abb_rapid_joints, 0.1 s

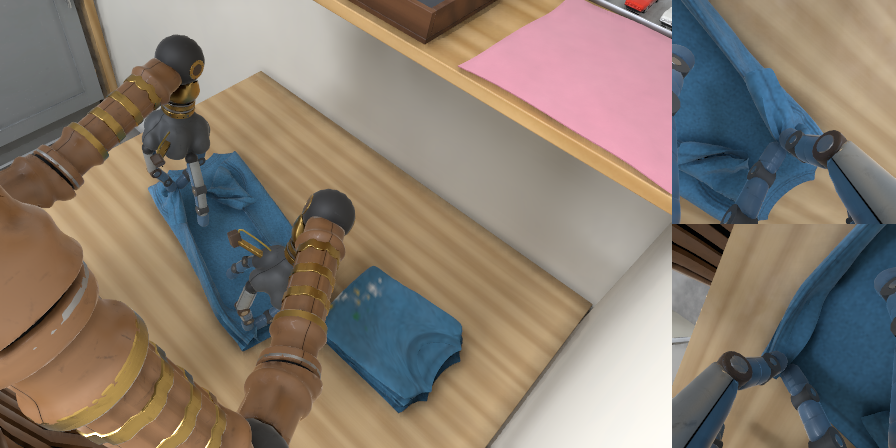R joints 72 27 -108 95 48 -103 55, 392 -144 845, -45 13 -88, 85 -25 -47, 0, tips 0 -9 180, 116 0 177, 0 9 180, -115 0 177. L joints 79 -18 -71 108 -21 -111 -19, 448 189 900, -19 1 -98, -98 9 19, 0, tips 0 7 180, 116 0 177, 0 -11 179, -121 0 175. Torso joints 589. Base. Camera 118 -548 1756, 47 41 -78, 73 -68 8
T_ROB_R: MoveAbsJ [71.7,27.0,-108.1,94.5,48.2,-102.7,54.8], vmax, fine, tool0;
T_ROB_R: g_MoveTo 0.0;
T_ROB_R: Set_thumb [0.0,-9.4,179.5];
T_ROB_R: Set_index [116.1,-0.2,176.6];
T_ROB_R: Set_middle [0.3,9.4,179.6];
T_ROB_R: Set_ring [-115.2,0.0,177.0];
T_ROB_L: MoveAbsJ [78.8,-18.4,-70.6,108.0,-21.0,-111.5,-18.9], vmax, fine, tool0;
T_ROB_L: g_MoveTo 0.0;
T_ROB_L: Set_thumb [0.0,7.4,179.6];
T_ROB_L: Set_index [115.5,0.0,177.2];
T_ROB_L: Set_middle [-0.4,-11.2,179.3];
T_ROB_L: Set_ring [-120.8,0.0,175.5];
Set_torso [588.9];
Set_base [0.0,0.0,0.0];

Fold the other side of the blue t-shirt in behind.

T_ROB_R: MoveAbsJ [68.6,28.1,-106.1,92.1,51.4,-102.3,55.1], vmax, fine, tool0;
T_ROB_R: Set_thumb [0.0,2.2,173.7];
T_ROB_R: Set_index [116.4,-0.2,176.2];
T_ROB_R: Set_middle [0.3,-6.0,170.4];
T_ROB_R: Set_ring [-115.3,0.0,176.5];
T_ROB_L: MoveAbsJ [78.3,-18.4,-70.2,108.0,-20.1,-108.7,-19.4], vmax, fine, tool0;
T_ROB_L: Set_thumb [0.0,-3.8,173.3];
T_ROB_L: Set_index [115.2,0.0,177.4];
T_ROB_L: Set_middle [0.0,3.9,171.0];
T_ROB_L: Set_ring [-120.5,0.0,175.6];
Set_base [0.1,0.0,0.0];
